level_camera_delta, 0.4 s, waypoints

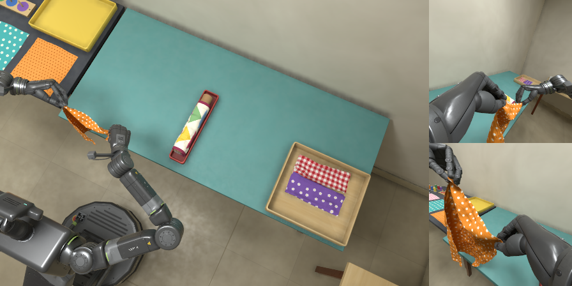R -407 1349 430, -46 83 32, 19 -26 95, 0, tips 14 39 125, 20 51 126, 4 49 125, -12 47 121, -27 49 109. L -561 1228 510, 64 55 -54, -75 30 -58, 0, tips 13 -40 125, 21 -49 125, 3 -48 126, -13 -47 122, -28 -49 109. Base. Camera 1626, 1 96 28, 100 -1 0

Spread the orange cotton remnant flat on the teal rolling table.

R507478486501509480500t502516495i499491496m500496498r500500500l500500500 L487514493500488496500t503486495i500508496m501505497r500500500l500500500 B500500500
